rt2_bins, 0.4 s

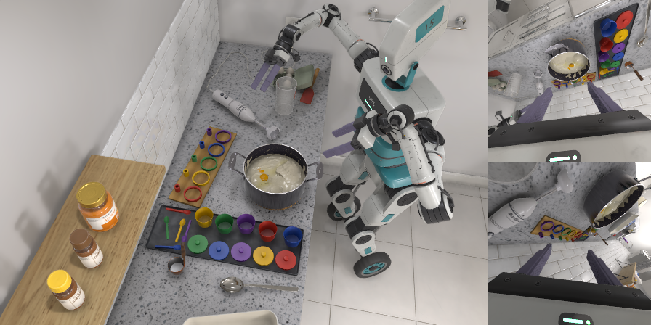R 524 -250 1150, 67 49 -56, -16 83 53, 90. L 403 205 1256, 52 -42 -74, 64 77 0, 90. Base. Camera 924 1051 2320, -16 -61 -77, -97 26 -1

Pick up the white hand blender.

0 142 106 104 122 171 92 76 128 128 128 128 128 128 76 128 128 128
